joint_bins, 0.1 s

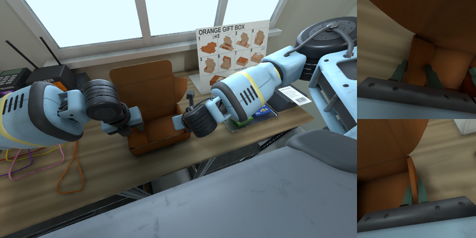R joints 129 33 -122 131 38 -74 111, 483 -134 27, 65 2 -76, 3 -100 0, 9. L joints 110 28 -87 114 73 -88 87, 466 67 52, 20 -6 -98, 3 -100 7, 48. Torso joints 400. Base. Head -18 53. Camera 184 -23 447, 57 -19 -80, -31 -95 0

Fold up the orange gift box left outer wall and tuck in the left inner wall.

128 128 128 128 128 128 128 0 128 128 128 128 128 128 128 111 128 128 128 128 128 128
